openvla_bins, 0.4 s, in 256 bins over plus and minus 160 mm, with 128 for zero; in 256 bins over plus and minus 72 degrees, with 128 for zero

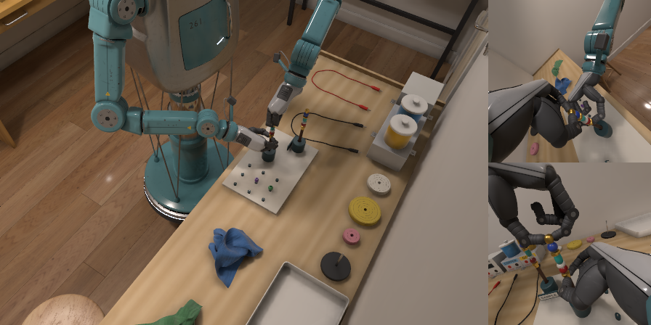R 91 -77 1333, 67 -9 73, 59 67 -45, 0, tips 19 35 107, 19 55 108, 6 45 62. L 95 -120 1266, -4 58 81, 51 -68 52, 1, tips 20 -35 105, 19 -56 107, 7 -45 63. Base. Camera 1133, 5 -59 -81

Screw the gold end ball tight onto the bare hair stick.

128 128 128 128 128 128 1 128 128 128 128 128 128 128 128 128 127 128 128 125 162 175 0 128 128 128 128 128 128 128 128 128 128 128 128
